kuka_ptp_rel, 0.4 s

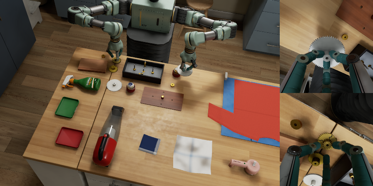R joints 107 42 -93 125 -110 109 139, 388 -168 45, 0 0 -100, 3 100 0, 33, tips 0 -24 146, 22 12 147, -21 12 146. L joints 121 52 -101 105 -110 121 -19, 448 288 125, 0 0 -100, 87 -50 0, 13, tips 0 16 147, 12 -7 147, -13 -6 146. Torso joints 266. Base. Camera 1658 226 1439, -59 -10 -80, -22 98 3

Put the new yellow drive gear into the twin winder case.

R: PTP_REL {A1 -1.26, A2 -3.19, A3 -0.53, A4 -12.70, A5 -2.96, A6 2.09, A7 11.35}
R: GRIP(33.4)
L: GRIP(0.1)
